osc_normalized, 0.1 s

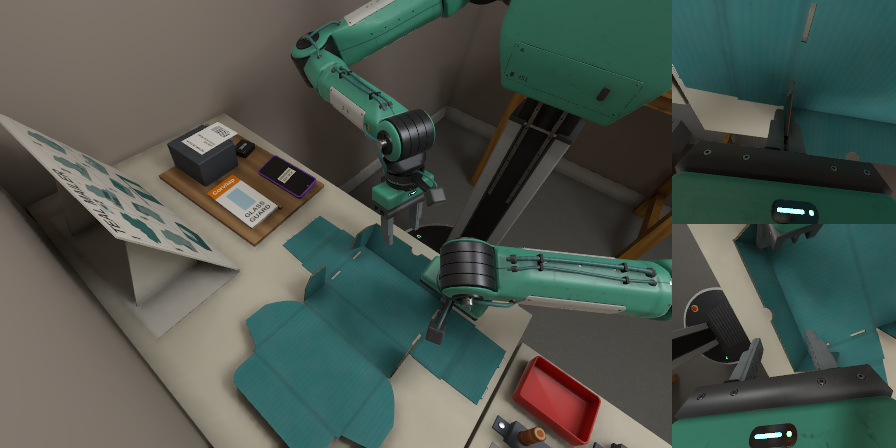R 520 -103 96, 3 22 -98, 96 -29 -3, 58. L 553 42 35, -36 1 -93, -5 -100 0, 2. Base. Camera 956 38 626, -53 -36 -77, -63 78 6

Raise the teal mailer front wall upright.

[-0.002, 0.035, -0.013, -0.001, -0.036, 0.105, -0.06, 0.000, 0.000, 0.000, 0.000, 0.000, 0.000, 1.00, 0.000, 0.000, 0.000]
